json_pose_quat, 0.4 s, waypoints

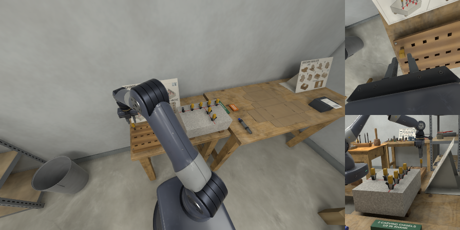R 568 262 95, 0 1 -100, 0 -100 -1, 28. Base. Camera 18 133 699, 65 -19 -74, -27 -96 0
{"arm": {"position": [0.568, 0.262, 0.095], "rotation": [0.003, -1.000, 0.002, 0.001], "gripper": 0.028}, "base": [0.000, 0.000, 0.000]}

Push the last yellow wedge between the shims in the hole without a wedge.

{"arm": {"position": [0.570, 0.260, 0.069], "rotation": [0.004, -1.000, 0.001, 0.000]}}
